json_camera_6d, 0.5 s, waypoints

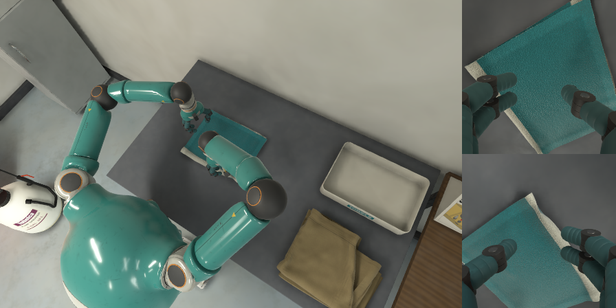R -22 47 1114, 18 35 92, -87 48 -1, 45, tips 0 -32 145, 12 31 146, -12 31 146. L -126 -122 1198, 17 35 92, 87 -49 3, 46, tips 0 32 145, 12 -31 146, -12 -31 146. Base. Camera 1170, -10 -39 -92
{"right": {"position": [-0.022, 0.047, 1.114], "rotation": [0.449, 0.801, -0.394, -0.875, 0.484, -0.013], "gripper": 0.045, "thumb": [0.000, -0.032, 0.145], "index": [0.012, 0.031, 0.146], "middle": [-0.012, 0.031, 0.146]}, "left": {"position": [-0.126, -0.122, 1.198], "rotation": [-0.458, -0.800, 0.387, 0.873, -0.488, 0.025], "gripper": 0.046, "thumb": [0.000, 0.032, 0.145], "index": [0.012, -0.031, 0.146], "middle": [-0.012, -0.031, 0.146]}, "base": [0.000, 0.000, 0.000]}

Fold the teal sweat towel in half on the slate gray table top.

{"right": {"position": [-0.056, 0.018, 1.142], "rotation": [-0.102, 0.921, -0.375, -0.985, -0.041, 0.168], "gripper": 0.065, "thumb": [0.000, -0.042, 0.145], "index": [0.012, 0.041, 0.146], "middle": [-0.012, 0.041, 0.146]}, "left": {"position": [-0.045, -0.151, 1.213], "rotation": [0.094, -0.920, 0.381, 0.987, 0.037, -0.154], "gripper": 0.065, "thumb": [0.000, 0.042, 0.145], "index": [0.012, -0.041, 0.146], "middle": [-0.012, -0.041, 0.146]}, "base": [0.000, 0.000, 0.000]}
